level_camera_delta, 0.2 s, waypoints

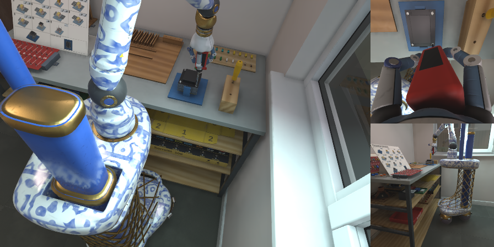R 117 562 771, 4 99 10, 72 4 -69, 37, tips 0 -27 145, 34 11 146, -8 15 141. Base. Camera 1628, 8 78 62, 99 -10 0

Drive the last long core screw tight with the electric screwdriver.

R501500502500500500485t499524489i460486481m513483489 B500500500
